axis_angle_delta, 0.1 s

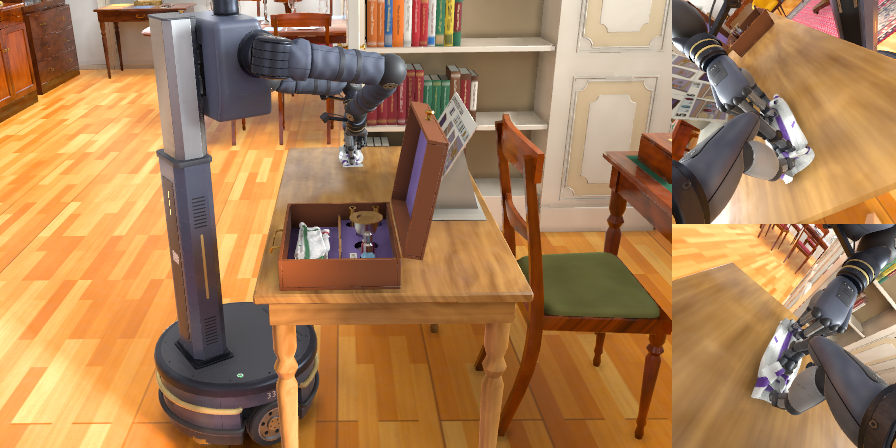R 496 48 21, 2 3 -100, 54 84 3, 40, tips 15 19 124, 24 74 125, 6 74 125, -10 40 66, -22 39 60. L 557 152 22, 0 0 -100, 54 84 0, 1, tips 15 -34 125, 24 -49 125, 7 -51 125, -10 -43 56, -22 -42 51. Base. Camera -794 -1852 742, 50 78 -39, 84 -55 -2

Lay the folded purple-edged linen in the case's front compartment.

right position: -0.1 0.1 -0.9; gripper: 4.0; thumb: 0.0 0.0 0.0; index: 0.0 0.0 0.0; middle: 0.0 0.0 0.0; ring: 0.0 0.1 0.0; little: 0.1 0.0 -0.1
left position: 0.0 0.0 0.0; gripper: 0.0; thumb: 0.1 -1.3 -0.4; index: -0.2 0.6 -0.2; middle: -0.1 0.6 -0.3; ring: 0.0 0.0 0.0; little: 0.0 0.0 0.0
base: 0.0 0.0 0.0
